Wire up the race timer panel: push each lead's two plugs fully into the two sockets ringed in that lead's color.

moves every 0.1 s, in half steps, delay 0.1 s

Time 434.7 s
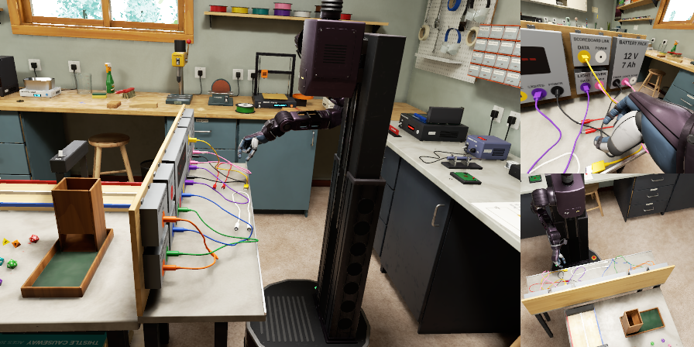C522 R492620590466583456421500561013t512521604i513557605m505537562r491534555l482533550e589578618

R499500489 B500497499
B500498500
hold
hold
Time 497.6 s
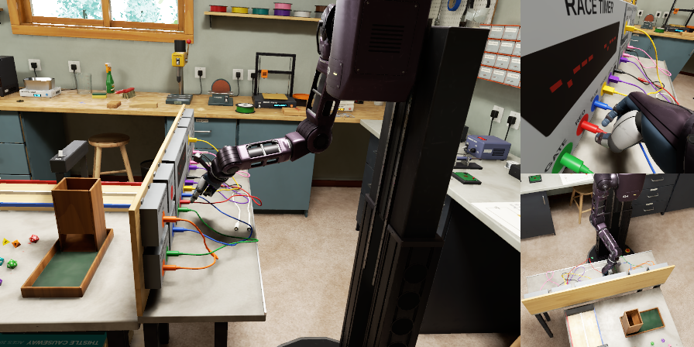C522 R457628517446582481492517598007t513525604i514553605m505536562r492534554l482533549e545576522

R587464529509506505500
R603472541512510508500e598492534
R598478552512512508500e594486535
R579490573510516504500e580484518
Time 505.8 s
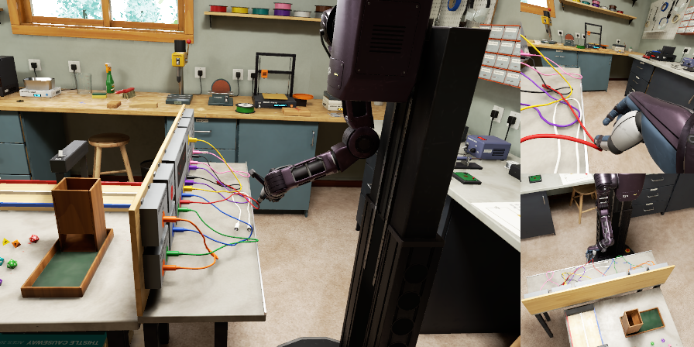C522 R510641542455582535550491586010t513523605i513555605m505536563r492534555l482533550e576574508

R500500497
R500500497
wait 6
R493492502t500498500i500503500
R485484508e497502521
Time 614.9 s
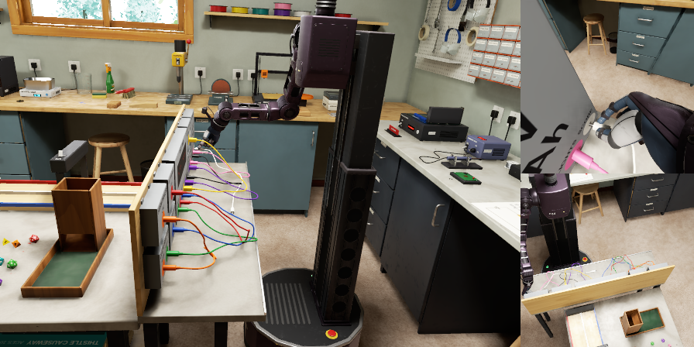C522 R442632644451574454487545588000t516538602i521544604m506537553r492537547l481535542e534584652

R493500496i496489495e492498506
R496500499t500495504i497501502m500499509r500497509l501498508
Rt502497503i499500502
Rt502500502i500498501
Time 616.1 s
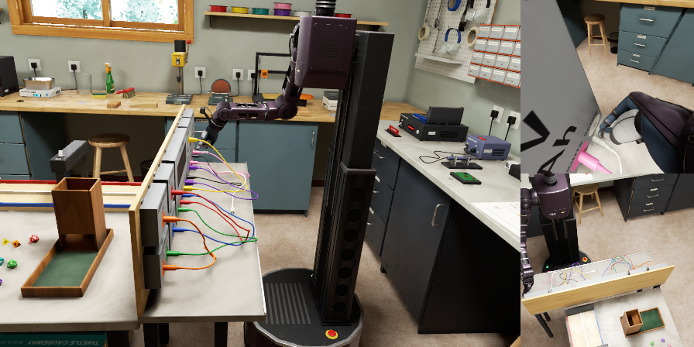C522 R441632644451574454487545588000t512535604i514544606m506536559r492534553l483533548e533584653

R534508516517488507500r500500502l500500502
R529512512522482509500
R522516506526478510500i499502500l500500501
R516520500530476511500
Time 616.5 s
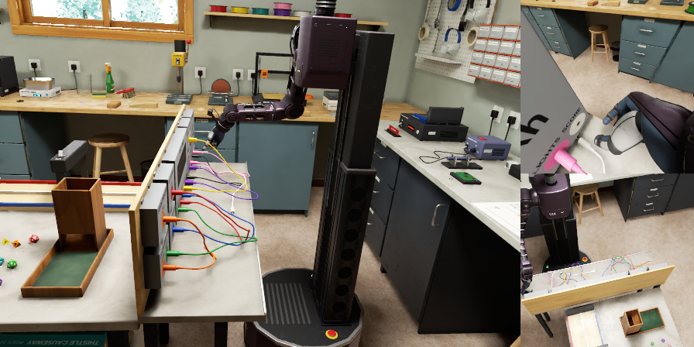C522 R447633647451577458479536591011t512523604i513557606m506536562r492534555l482533550e540584656

R505522494530478511500
R497526482531480514500
R489528474532482515500
R484532467531484517500e492514461
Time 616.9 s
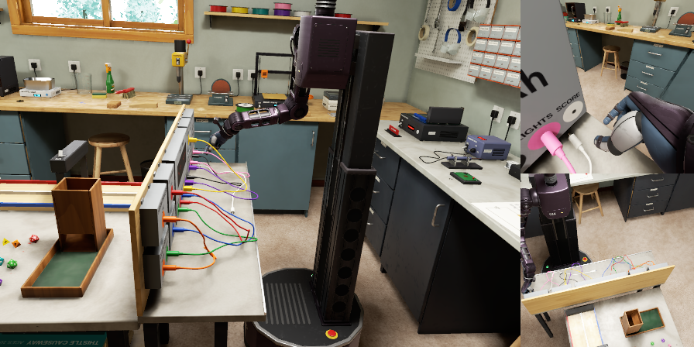C522 R449638647450580467463515592012t513522604i512557606m506536562r492534556l482533550e544584655

R484528467526486515500e488512462
R487520475518490510500e490508469
R493512483512494505500
R497504492506496502500
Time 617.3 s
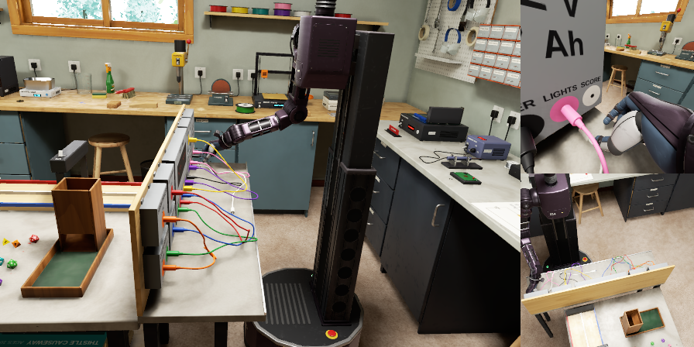C522 R446643642446581476453494588012t513522604i512557606m506536562r492534556l482533550e542587647

hold
hold
hold
hold
R494504495501504501500
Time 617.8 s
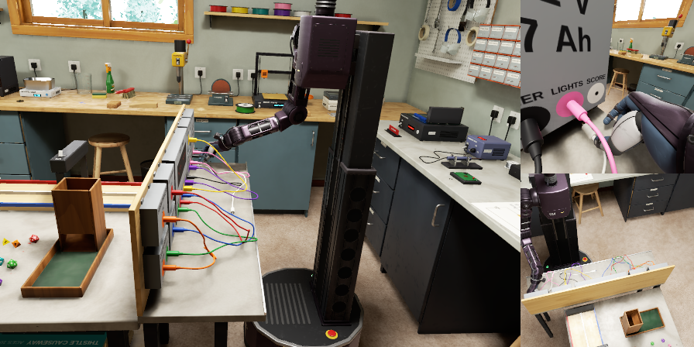C522 R445644641445581477452492587012t513522604i512557606m506536562r492534556l482533550e542587646

R488508489501506501500
R483510483500508503500
R482512481499510501500e475504477
R484516485499508501500e471500488
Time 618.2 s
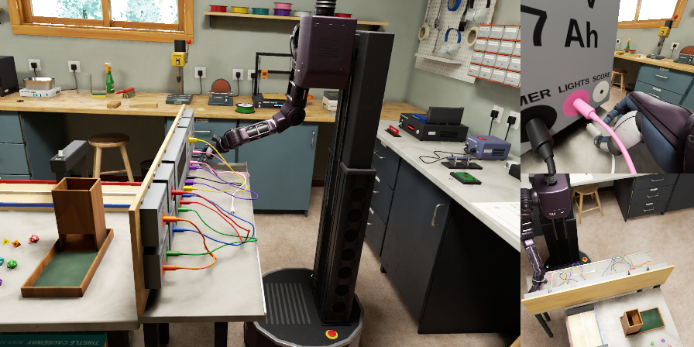C522 R443646639443580480456491589012t513522604i512557606m506536562r492534556l482533550e540588642

R488518492e474498496
R490516496500502500500i500499500e480498496
R491512498t500501500
R496510496
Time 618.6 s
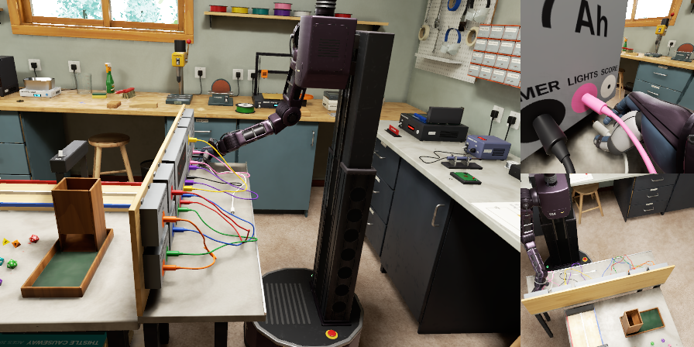C522 R440649638442579481459491591012t514522604i512557606m506536562r492534556l482533550e535588640

hold
R499506499t497499501
hold
Rt495497501
hold
R499508499t496504500i501494500
R499512499t497504500
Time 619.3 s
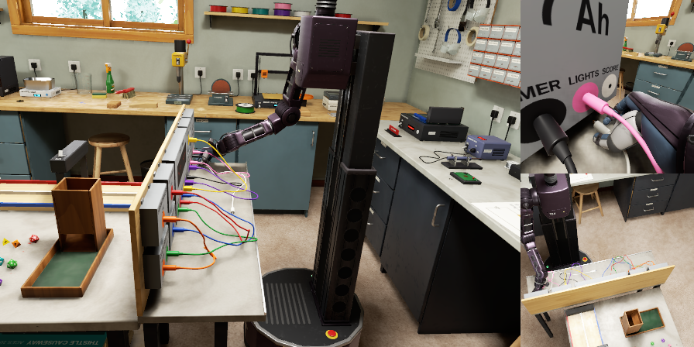C522 R440649638442579481459491591010t515524605i512556606m506536562r492534556l482533550e534588640

R499516499t497505500i501494500
Rt496504500i500493500
R497514500t496501499i500496499
Rt496509497i501489496m500500499r500500499l500500499
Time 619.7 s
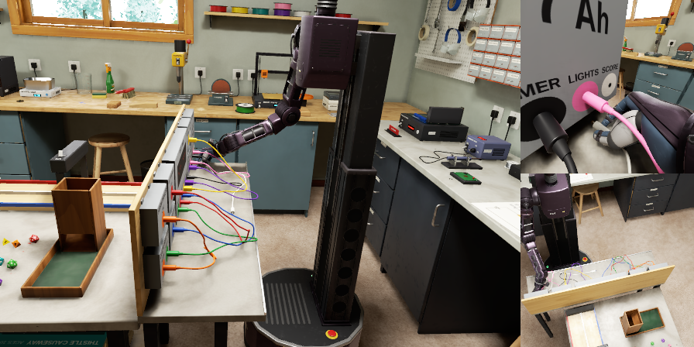C522 R440649638442579481459491591003t517528605i513551606m506536562r492534556l482533550e533588640

R500512500t497516495i503484494m500500497r500500497l500500498
R506506502t497518494i503482493
R514498505m500500497l501500498
R523490513501506499500m500500497r500500498l501500498
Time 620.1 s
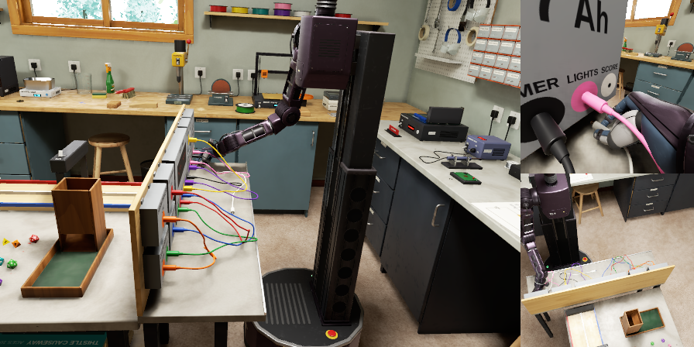C522 R440649638442579481459491591001t517529604i514550606m506537560r492534554l482533549e534588640

R535488518501512499500r500500498
R542488522501520499500t500512496i503485495m500500497r500500498l500500498
R545492521503522497500t501508498i502490497r500500498l500500498
R536496516501518499500t501507498i501490497m500500498r500500498
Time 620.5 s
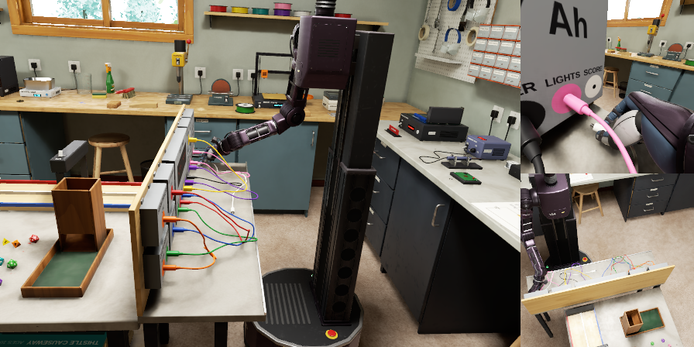C522 R446647642441580486465491593001t513530604i513550606m506537556r492534551l483533546e540588641

R523498510501512499500t502508498m500501499r500501498l500501499
R512500505i501491497
R504500501500504500500
hold
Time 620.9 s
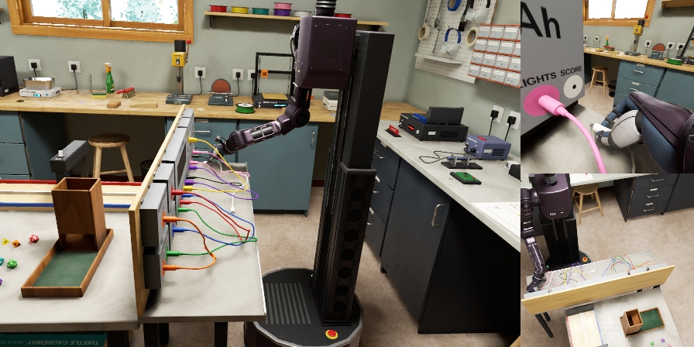C522 R452647645441581492474491596002t514529605i513549606m506537554r492534549l482534545e544589640

hold
hold
R500494500496500499500
R500488503487500499500
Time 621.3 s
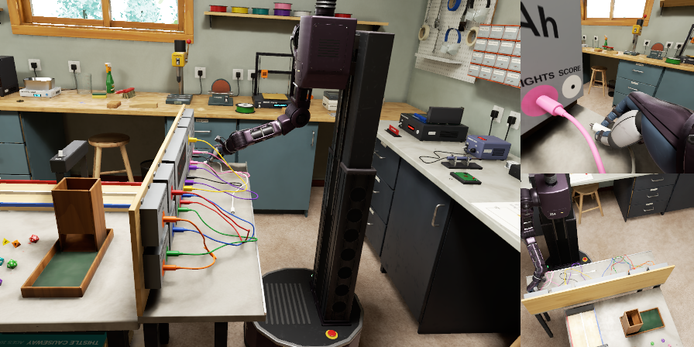C522 R452647645441580492475491596002t514529605i514549606m506538554r492534549l482534545e544589640

R502478507477500501500e513492533
R501470508470500500500e515490543
R501466508465500501500e514488547
R501464508463500499500
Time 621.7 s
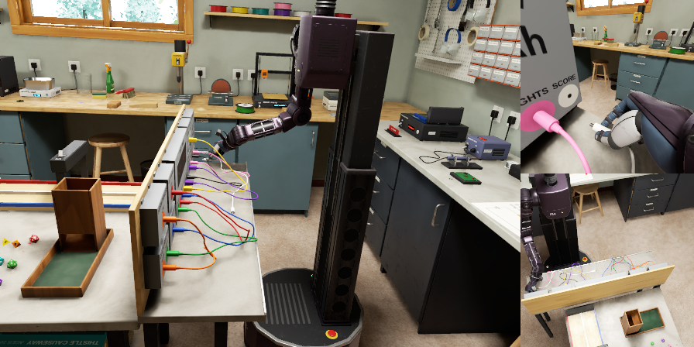C522 R452643646441579482475504597002t514529605i514549606m506538554r492534549l482534545e546587645

R498462506463500499500t503510497r499501500
R493464502463500499500t502509497
R483468495470500500500
R474474490477502501500
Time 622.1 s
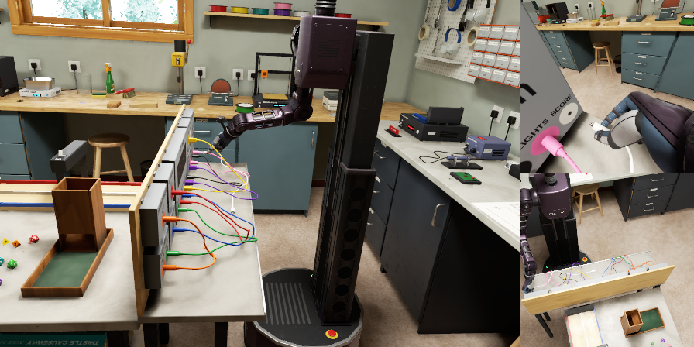C522 R452636647441573465476526594002t515529605i514549606m506538554r492535549l482534545e548585654

R474484490
R477494493496500499500
hold
R493500499
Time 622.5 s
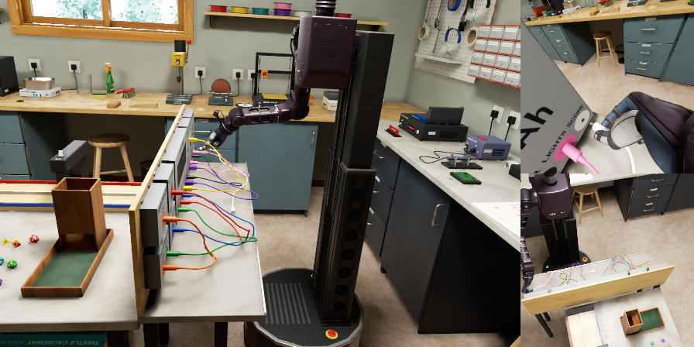C522 R447632645441567456476538589002t516529605i514550606m506538554r491535549l482534545e544584655

hold
hold
hold
R497500497501498499500
R491498498500496497500
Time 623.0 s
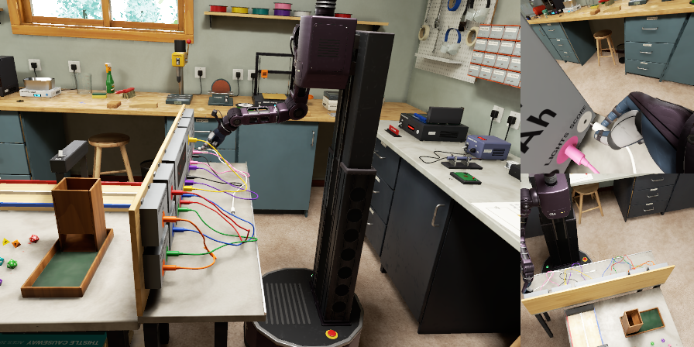C522 R446632645441567456476538589002t516529605i514550606m506538554r491535549l482534545e543584655

R489498498500496494500
R490500499500496494500
R491500498501496496500
R491500498
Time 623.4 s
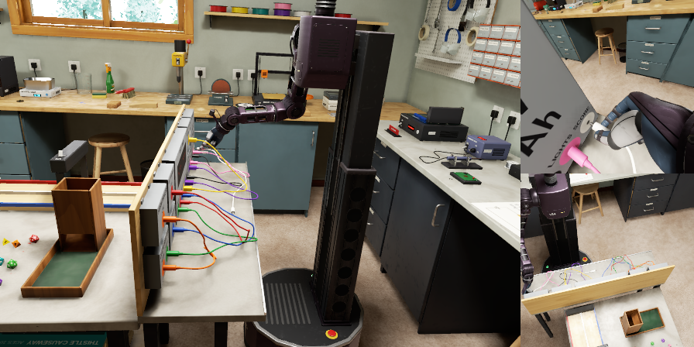C522 R444632645444569454475539589002t516529605i514550606m506538554r491535549l482534545e541584656

hold
hold
hold
hold
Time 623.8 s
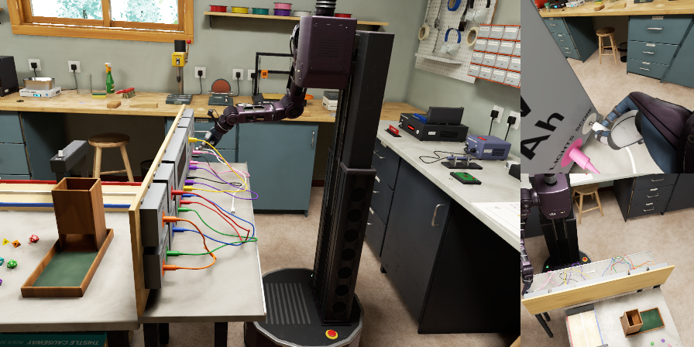C522 R443632645445570454474539589002t515529605i514549606m506538554r491535549l482534545e539583656

R500498497
R498498496
R497500497
R496500499
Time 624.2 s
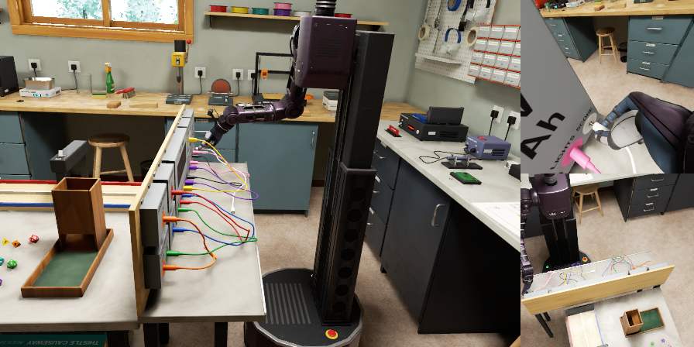C522 R443632645445570454474539589002t515529605i513550606m506538554r491535549l482534545e539583656

hold
Rt502510497
R497500497t502511497i501489497r500501499l500501499
Rt503513496i502488496m500500499
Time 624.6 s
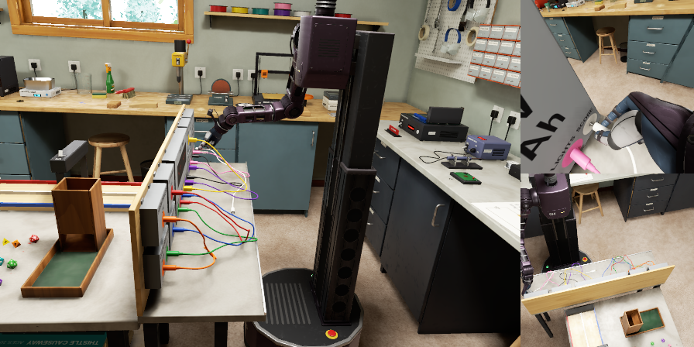C522 R443632645445570454474539589002t515529605i513549606m506538554r491535549l482534545e539583656

Rt503514495i502486495r500501498l500501499
Rt503515494i503485494l500500499
Rt503517494i503484494m500500499
hold
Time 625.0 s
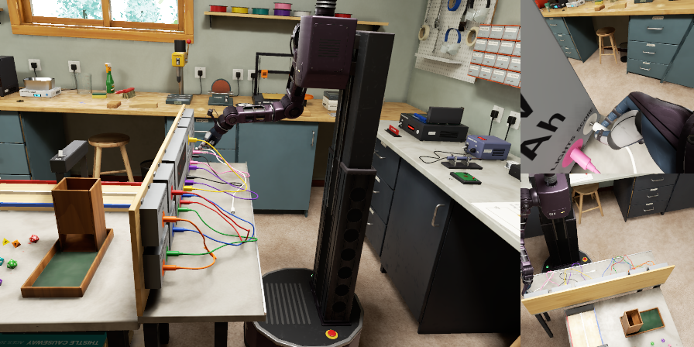C522 R443632645445570454474539589002t516529604i514549606m506538554r491536547l482535543e539583656

hold
R496498499500498500500t502519492i502480491
R494498498500498497500t503520492i503479491
R494498498
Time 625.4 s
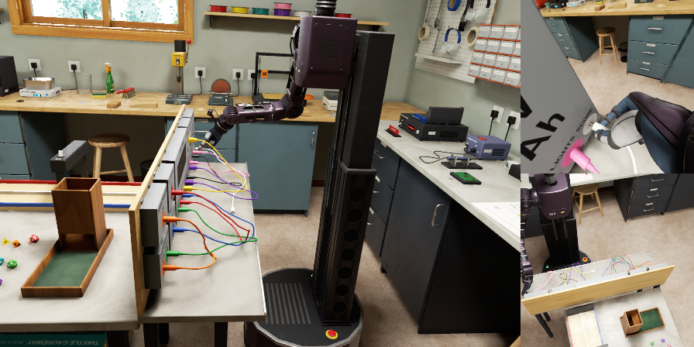C522 R443632645446570453474539588001t516530604i515549606m506538553r491536547l481535543e539583656

R494498498500498500500i503479491e492496509
R494500498i504480491
R491500498
hold
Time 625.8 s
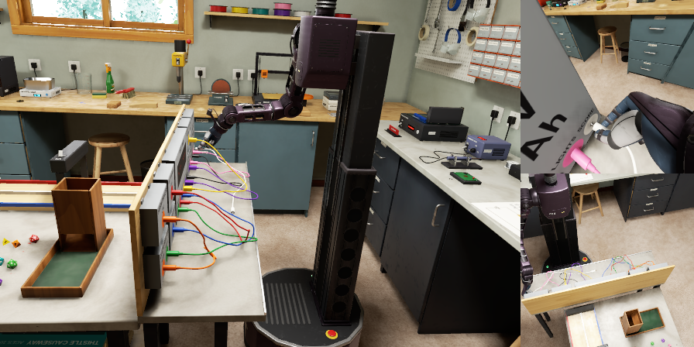C522 R442632645447570453473539588001t516530605i513549606m506538553r491536547l481535543e538583658

R490500496
hold
hold
hold
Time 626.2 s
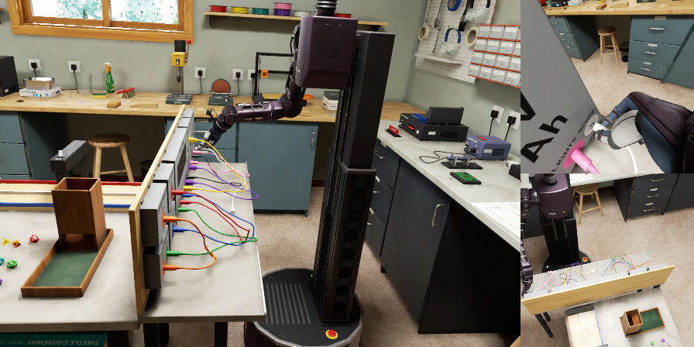C522 R442632645447570453473539588001t515530605i513549606m506538553r491536547l481535543e537583658

R490500494500502500500
R487500494
R487500494500502500500
hold
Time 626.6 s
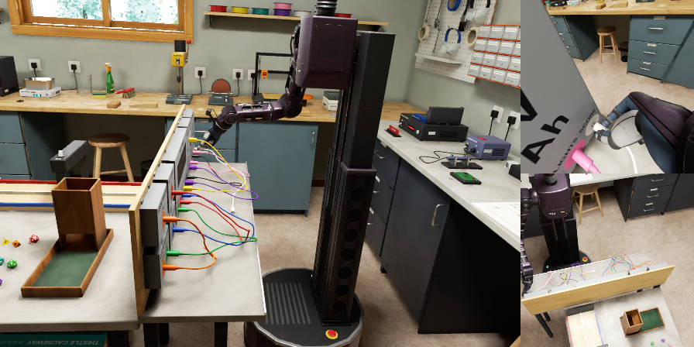C522 R441632645447570453474539588001t515530604i513549606m506538553r491536547l481535543e537583657

hold
hold
Rt506520492
hold
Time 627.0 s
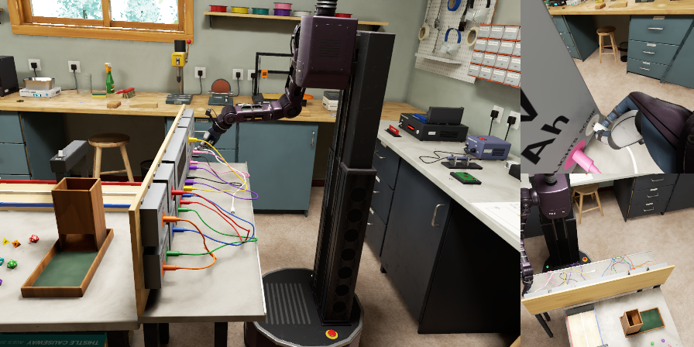C522 R441632644447571453474539588001t515530604i513549606m506538553r491536547l481535543e536583657

hold
R486498495t505522491i504479491
R484498494500502500500
R484498494
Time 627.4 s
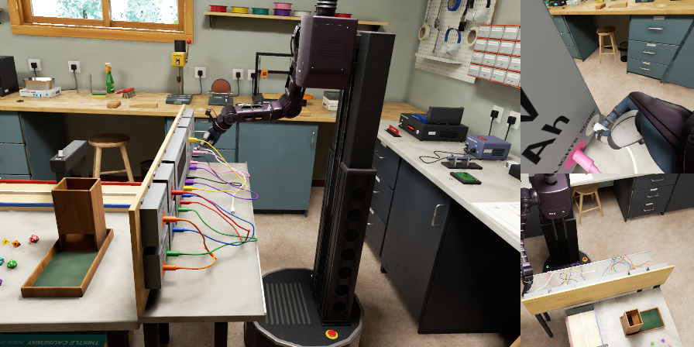C522 R441632644447571453474539588001t515530604i513549606m506538553r491536547l481535543e536583657

hold
hold
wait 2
R490498496t504511496i502489496
R493500496t501500500i500499500
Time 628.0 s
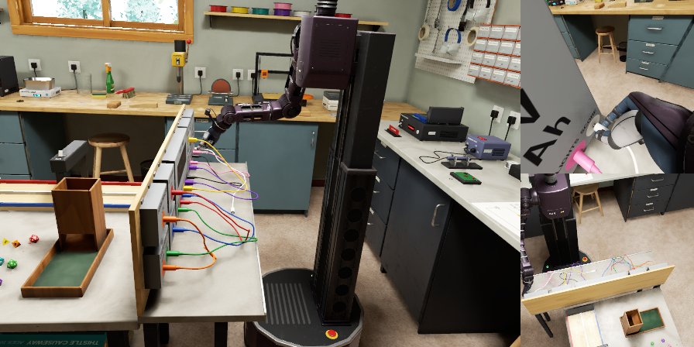C522 R441632644447571454475539589001t515530604i513549606m506538553r491536547l481535543e536583656

R496500496t500498500i500502500
R497500497t500496500i500504500
R501500499t499493500i499507499m500500502r500500501l500500501
Ri499507499m500498503r500500503l500499503
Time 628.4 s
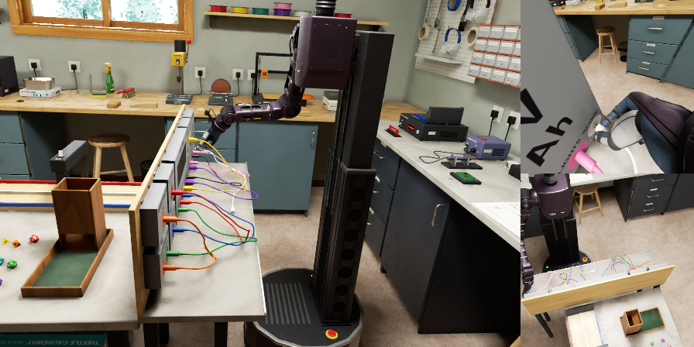C522 R440632644446571454475539589005t515527605i513552606m506538553r491536547l481535543e536583656

R508500499500504497500t498497500i499504500m500499506r500499503l500499502
R513500498501508496500i500501500m500500503r500498505l501499504
R520502496501514493500i501499500m499500502r500498504
R524504497501520490500m499500502r500500503
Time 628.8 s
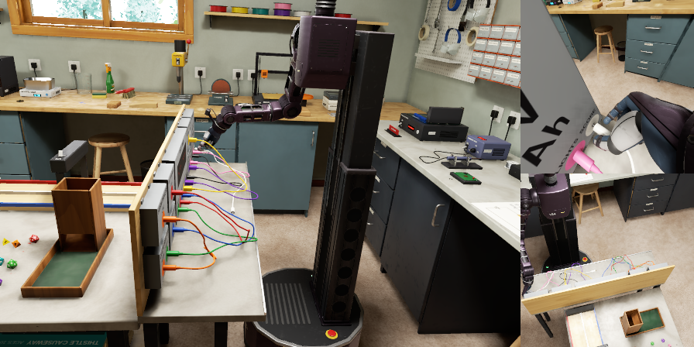C522 R442632644446571455478539589012t513522605i512558606m506536558r491535551l481534546e537584656

R522504496501518490500i500499500r500500502l500500501
R515502498501514493500m500500502r500500502l500500501
R510502498m500500502l500500501
hold
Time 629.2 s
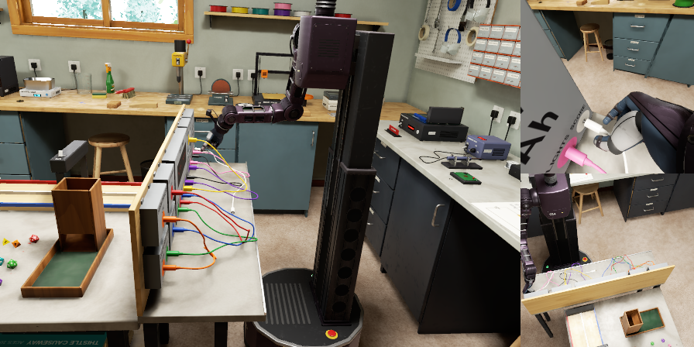C522 R446633644446574461489540591012t513522605i513557606m505536559r492534554l482533548e539585652

Rm500500502l500500501
hold
Rm500501501
Rm500501501
Rl501499500
R500500497t500505500i501494500
R500500494
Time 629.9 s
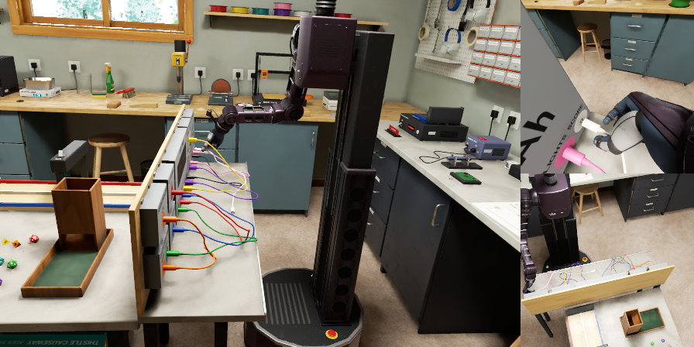C522 R446633644446575462492540591012t513522605i513557606m505537562r492534555l482533550e539585652

R501500493t500505500i501494500
Rt500505500i500494500
Rt500505500i500494500
Rt499505500i500494500
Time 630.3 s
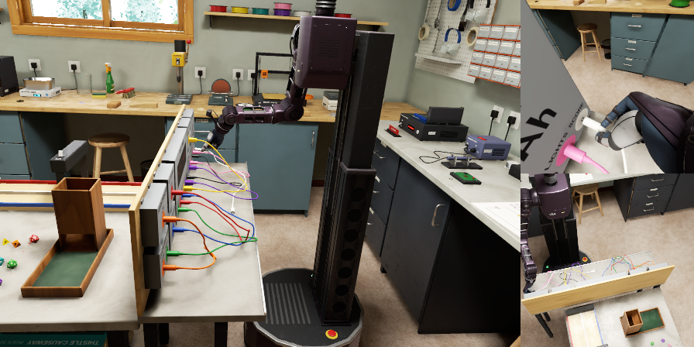C522 R446633644446575462492540591002t513529605i513549606m505537562r492534555l482533550e539585651

Rt500505500i501494499
Rt500504499i501494498
Rt501512496i502487495m500500498r500500499l500501499
Rt501517494i503482493m500500497r500500497l500500498
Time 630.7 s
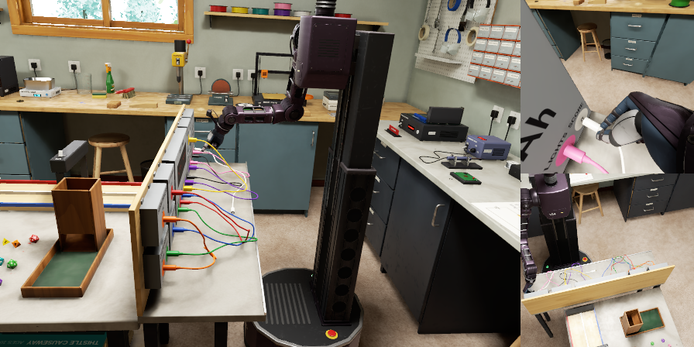C522 R447633644446575462492540591000t513531605i514546606m505537562r492534555l482533550e539585651

R499498499t502518493i504481492
R497496500m500500497l501500498
R494494500r500500498l501501498
R492494501m500500497r500500498
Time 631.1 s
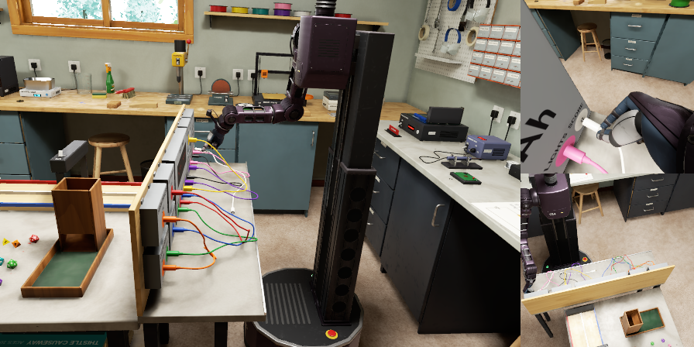C522 R447633644446575462492540591000t512532605i514545606m505537559r492534552l482533547e539585651

R489494498r500500498l500500498
R487496497
Rm500500498r500500498l500500498
R488498495
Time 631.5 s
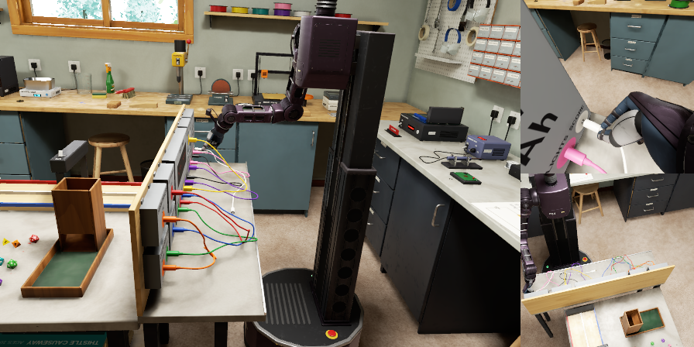C522 R446632644446575463492540591000t511532605i513546606m505537556r492534550l482533545e538585651

hold
Rm500500498r500501498l500501499
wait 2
R484498497501498499500
R480496498500496497500
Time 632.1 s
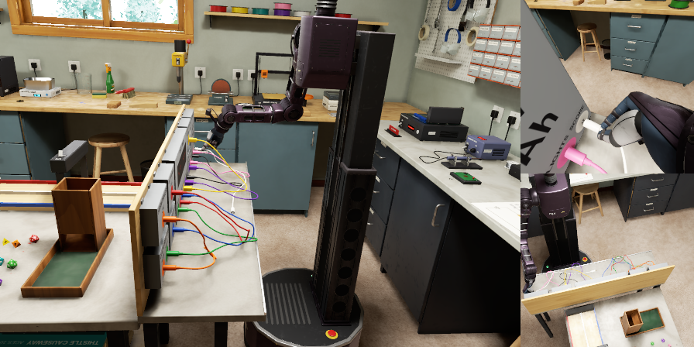C522 R446632644446575463492540591000t511532605i513546606m505537553r492535548l482534543e538585651

R476494497500496497500
R473494495
R471496490
R477498490e482496503
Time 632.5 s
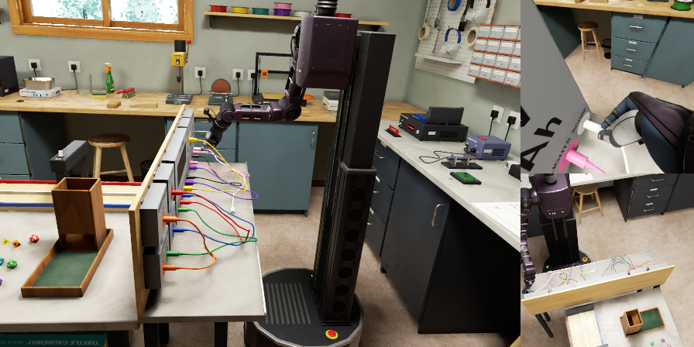C522 R445632645449577462492540591000t511532605i513546606m505537553r492535548l482534543e535585652

R475498492
hold
R477498490500498503500
R478498491t504511496i503486495m500501500r500501500
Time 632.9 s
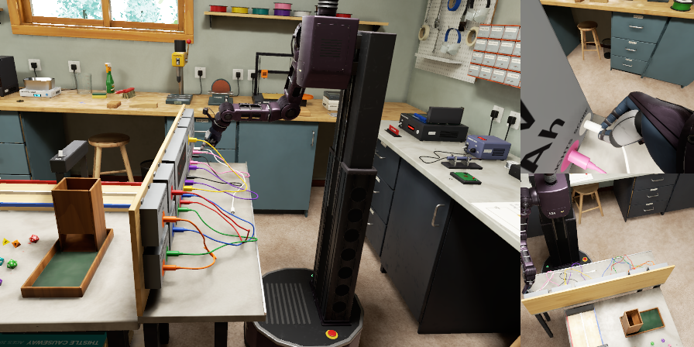C522 R444632645449578462492540592000t510532604i513546606m505537553r492535548l482534543e534584652

R484500494
R490500496t503509497i502488496m500500501r500501501l500500501
R494500498
R494500498m500499503r500499502l500500502
hold
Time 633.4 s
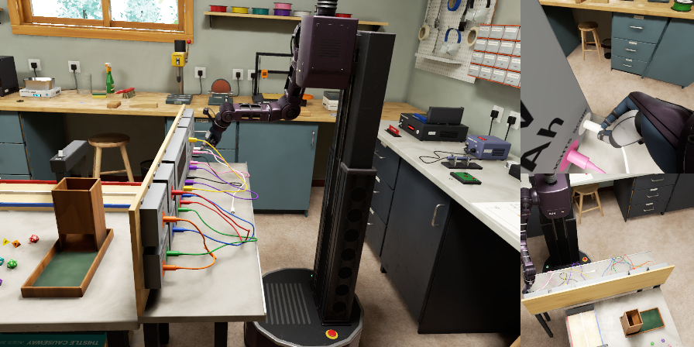C522 R445632645449577462492539591000t511532605i513546606m505537554r492536548l482534544e535584653

Rt503512496i503486495m500500501
hold
Rt503514495i503484494m500500499r500501499l500500499
Rt502516494i501483493m500500498
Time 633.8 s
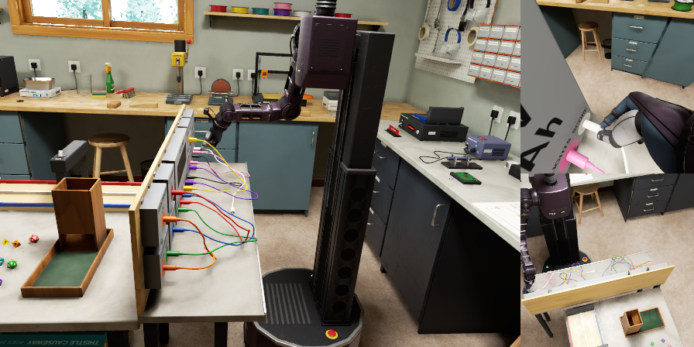C522 R445632645449577462491540591000t511531605i515546606m505537556r492535550l482534545e536584653

Rt501513496i498487495
R487496494t499511497i495492497m500501500
R494500495t501510497m500500501r500500501l501500500
R500502497t502503499i500498499m500500504r500499502l501500501
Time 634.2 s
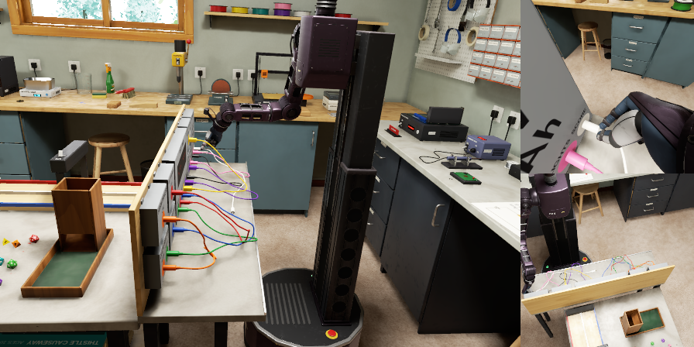C522 R445632645449577462492540591000t511531605i515544606m505537554r492535549l482534544e536584653

R504502498t502495499i499507499m500499506r500499504l501499504
R507502498t501492500i498512500m500499506r499500504l500499503
R507498501t500492499i498512498m500500504l500500503
R507492504t500495500i499508499r500500502l500500501
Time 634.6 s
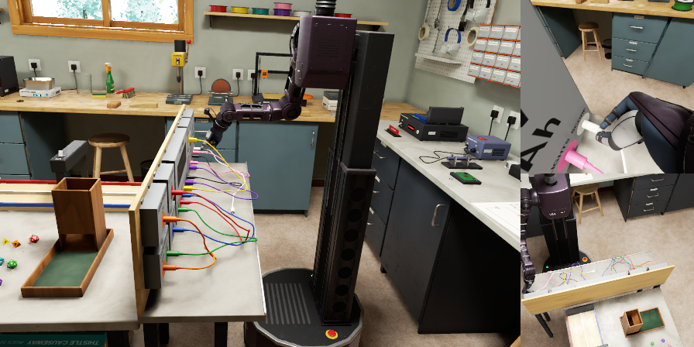C522 R445632645449577462491540591003t513527604i514549606m505536560r492535552l482534547e537584653

R510482506i500503500m500500501l500500501
R518466510503498500500
R530452508509492502500r500499501l500500501
R548444500517484505500
